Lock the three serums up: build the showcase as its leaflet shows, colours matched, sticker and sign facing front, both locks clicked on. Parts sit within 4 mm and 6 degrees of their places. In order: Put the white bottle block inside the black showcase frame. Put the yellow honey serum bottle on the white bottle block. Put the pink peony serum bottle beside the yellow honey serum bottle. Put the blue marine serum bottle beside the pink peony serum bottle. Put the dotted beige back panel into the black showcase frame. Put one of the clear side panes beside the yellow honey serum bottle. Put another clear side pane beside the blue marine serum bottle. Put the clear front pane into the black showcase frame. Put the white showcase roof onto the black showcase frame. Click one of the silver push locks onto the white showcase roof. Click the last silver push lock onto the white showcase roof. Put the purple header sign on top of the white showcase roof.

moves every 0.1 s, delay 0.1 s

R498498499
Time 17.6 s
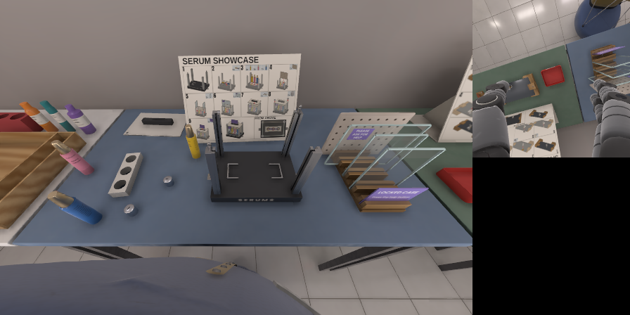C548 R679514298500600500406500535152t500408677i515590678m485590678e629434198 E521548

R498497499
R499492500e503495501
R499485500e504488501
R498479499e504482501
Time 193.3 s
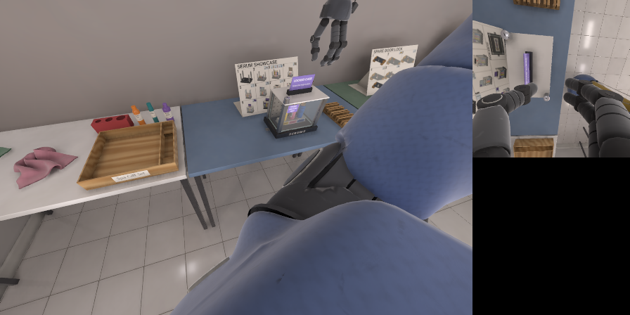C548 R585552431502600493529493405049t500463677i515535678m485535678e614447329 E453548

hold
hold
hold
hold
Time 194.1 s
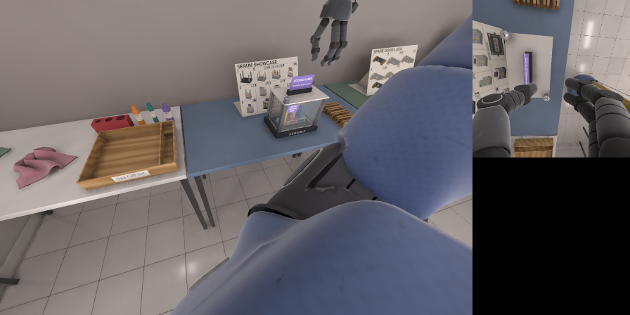C548 R585552431502600493529493405049t500463677i515535678m485535678e614447329 E453548

done
